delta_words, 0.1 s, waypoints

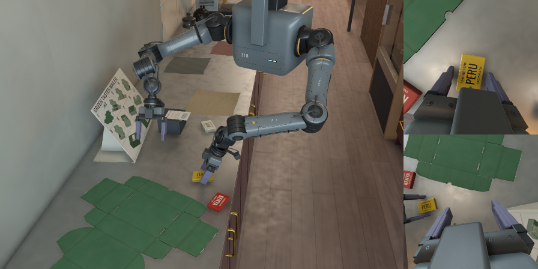R -244 900 1362, -7 87 -49, -99 0 15, 94. L -31 1042 1287, -44 90 2, 5 0 100, 76. Base. Camera 1063, -2 55 84, 100 4 0

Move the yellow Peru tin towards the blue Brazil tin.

R right 0 L up 1 tipaway 0 close 29 B500500500
